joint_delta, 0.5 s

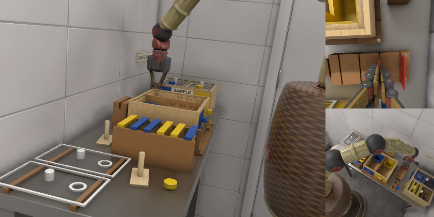R joints 42 58 12 62 1 47 -126, 592 -502 70, 0 1 -100, 99 -11 0, 2. Torso joints 385. Base. Camera 384 802 349, 13 -96 -24, -98 -15 11

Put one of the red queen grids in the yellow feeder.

R495393496563502550505498 B500500500
